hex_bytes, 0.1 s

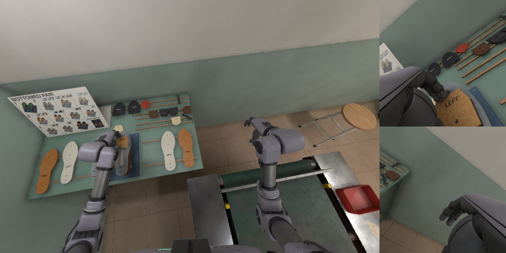R 300 595 223, 0 100 0, -4 0 100, 71, tips 15 4 125, 24 89 125, 5 89 125, -11 40 66, -27 38 59. L -417 716 211, -1 100 0, 26 0 -97, 52, tips 15 -13 124, 23 -78 125, 5 -83 125, -12 -43 56, -28 -40 51. Base. Camera 1652, 0 92 39, 100 0 0

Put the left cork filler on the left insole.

8008008008008008004418008008008008008008008008008008008008008008007FE8038258008008009CB800800800800800800800800800800800800800800800800800800
